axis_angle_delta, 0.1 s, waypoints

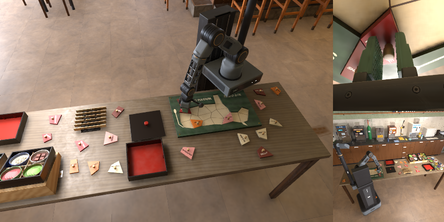R 89 -374 23, 0 0 -100, 67 -75 0, 21. Base. Camera 843 -962 1148, -55 32 -77, 51 86 0

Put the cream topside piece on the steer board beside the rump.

position: 0.0 0.0 0.2; rotation: 0.68 -0.48 -0.56 0.4; gripper: 3.2
base: 0.0 0.0 0.0
